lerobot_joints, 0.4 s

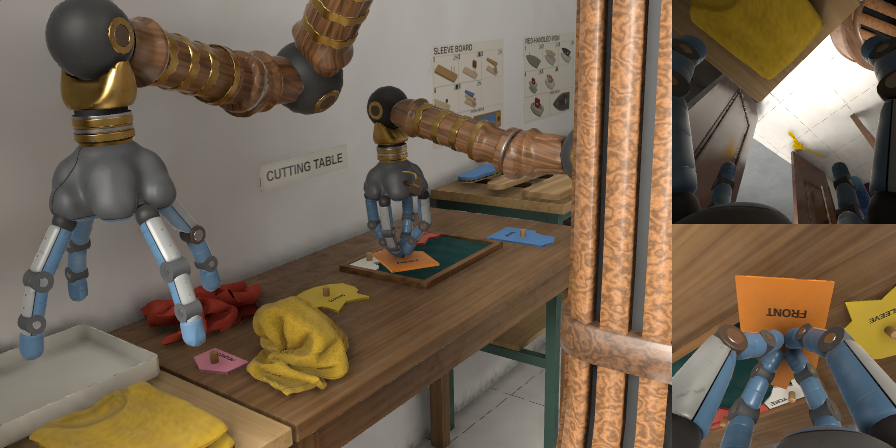R joints 43 -8 -44 111 -8 -107 -15, 478 -208 86, -4 -3 -100, 97 24 -4, 8, tips 0 -14 178, 14 -1 179, 0 14 178, -13 0 179. L joints -28 50 111 133 -47 -104 -17, 302 517 241, 0 0 -100, 0 -100 0, 195, tips 0 110 179, 110 0 179, 0 -110 179, -110 0 179. Torso joints 524. Base. Camera -351 898 514, 65 -72 -26, -75 -66 -6
{"right_j1.pos": 42.8, "right_j2.pos": -8.0, "right_j3.pos": -43.8, "right_j4.pos": 110.6, "right_j5.pos": -7.7, "right_j6.pos": -106.7, "right_j7.pos": -15.4, "right_grip.pos": 4, "right_thumb_x.pos": 0.0, "right_thumb_y.pos": -13.8, "right_thumb_z.pos": 177.8, "right_index_x.pos": 14.1, "right_index_y.pos": -0.6, "right_index_z.pos": 178.7, "right_middle_x.pos": 0.4, "right_middle_y.pos": 13.8, "right_middle_z.pos": 178.1, "right_ring_x.pos": -13.3, "right_ring_y.pos": -0.5, "right_ring_z.pos": 178.7, "left_j1.pos": -28.1, "left_j2.pos": 50.1, "left_j3.pos": 111.1, "left_j4.pos": 133.2, "left_j5.pos": -47.4, "left_j6.pos": -103.8, "left_j7.pos": -17.4, "left_grip.pos": 100, "left_thumb_x.pos": 0.0, "left_thumb_y.pos": 109.7, "left_thumb_z.pos": 178.9, "left_index_x.pos": 109.8, "left_index_y.pos": 0.0, "left_index_z.pos": 178.8, "left_middle_x.pos": 0.0, "left_middle_y.pos": -109.8, "left_middle_z.pos": 178.8, "left_ring_x.pos": -109.8, "left_ring_y.pos": 0.0, "left_ring_z.pos": 178.8, "t1.pos": 524.2, "forward.pos": 0.0, "left.pos": 0.0, "turn_left.pos": 0.0}

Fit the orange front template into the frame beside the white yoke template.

{"right_j1.pos": 42.1, "right_j2.pos": -5.6, "right_j3.pos": -40.1, "right_j4.pos": 108.5, "right_j5.pos": -6.2, "right_j6.pos": -105.2, "right_j7.pos": -34.0, "right_grip.pos": 0, "right_thumb_x.pos": 0.0, "right_thumb_y.pos": -1.3, "right_thumb_z.pos": 170.4, "right_index_x.pos": -6.9, "right_index_y.pos": 0.4, "right_index_z.pos": 166.1, "right_middle_x.pos": -0.4, "right_middle_y.pos": -4.2, "right_middle_z.pos": 167.1, "right_ring_x.pos": 7.7, "right_ring_y.pos": -0.8, "right_ring_z.pos": 165.7, "left_j1.pos": -28.2, "left_j2.pos": 50.1, "left_j3.pos": 111.1, "left_j4.pos": 133.2, "left_j5.pos": -47.4, "left_j6.pos": -103.8, "left_j7.pos": -17.4, "left_grip.pos": 100, "left_thumb_x.pos": 0.0, "left_thumb_y.pos": 109.7, "left_thumb_z.pos": 178.9, "left_index_x.pos": 109.8, "left_index_y.pos": 0.0, "left_index_z.pos": 178.8, "left_middle_x.pos": 0.0, "left_middle_y.pos": -109.8, "left_middle_z.pos": 178.8, "left_ring_x.pos": -109.8, "left_ring_y.pos": 0.0, "left_ring_z.pos": 178.8, "t1.pos": 524.2, "forward.pos": 0.1, "left.pos": -0.1, "turn_left.pos": 0.0}
